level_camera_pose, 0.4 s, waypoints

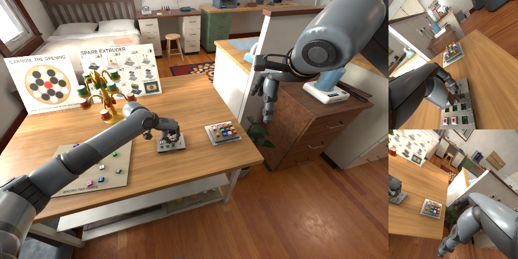R 183 263 351, 0 100 0, 7 0 100, 96, tips 17 -13 122, 29 106 124, 6 107 125, -18 107 121. L -98 551 468, 4 100 1, -87 4 -50, 1, tips 17 -33 123, 24 -58 125, 6 -44 72, -13 -40 64. Camera 1405, 0 72 69, 100 0 0
R546566338500600500507500600096t500500500i500500500m500500500r500500500 L475638367504600501413504450001t500500500i500500500m500500500r500500500

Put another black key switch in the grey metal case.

L475640366504600501413504450000t501499500i500502499
